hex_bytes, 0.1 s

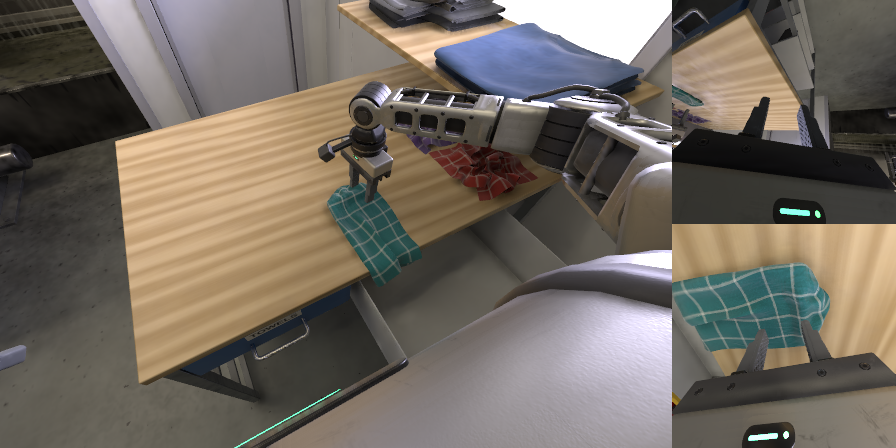R 59 482 443, 0 100 0, -56 0 83, 47. L -425 379 72, 7 82 57, -99 0 13, 40. Base. Head -26 54. Camera 1345, 0 81 58, 100 0 0

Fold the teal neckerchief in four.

7E7796854800800800ACC800800800800800800A35800800800800800
